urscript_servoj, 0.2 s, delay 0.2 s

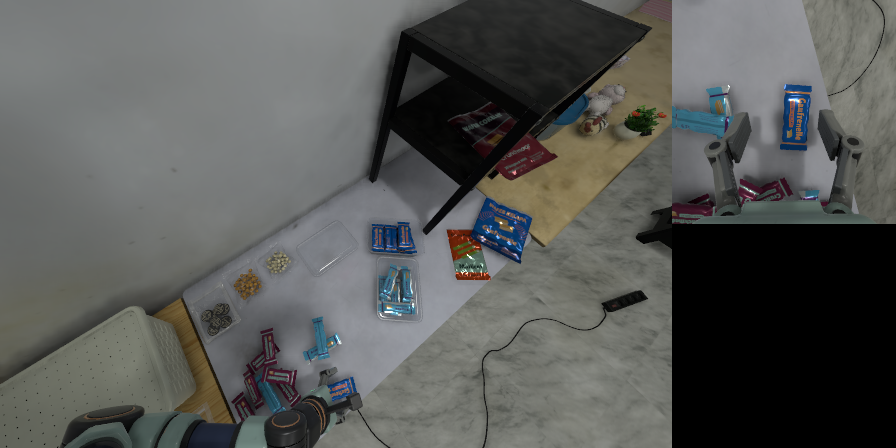R joints 36 -46 142 8 -73 158, 154 -71 92, 39 -11 -91, -25 -97 1, 72. Torso joints 288. Base. Camera 235 49 798, 25 34 -91, 81 -59 0
servoj([0.6204, -0.8021, 2.4811, 0.1434, -1.2805, 2.7620])
rq_move(65)
set_torso([0.288])
set_base([0.000, 0.000, 0.0000])

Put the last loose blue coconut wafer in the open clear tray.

servoj([0.9776, -0.8625, 2.4518, 0.2599, -1.2336, 2.4841])
